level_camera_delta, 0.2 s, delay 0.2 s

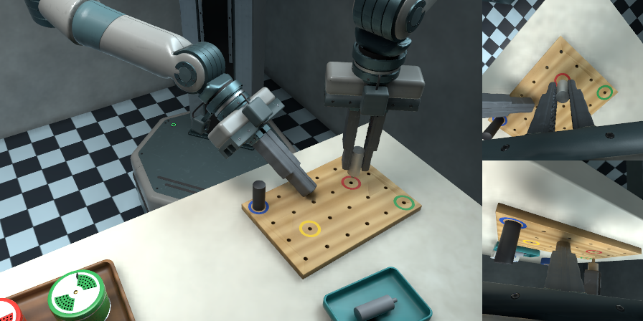R 100 546 539, 67 56 -49, 59 0 81, 0. L 181 513 564, 0 100 0, 99 0 -11, 19. Camera 574, 0 67 74, 100 1 0

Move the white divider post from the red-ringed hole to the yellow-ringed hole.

R499505500501500501501 L494498492500500500481
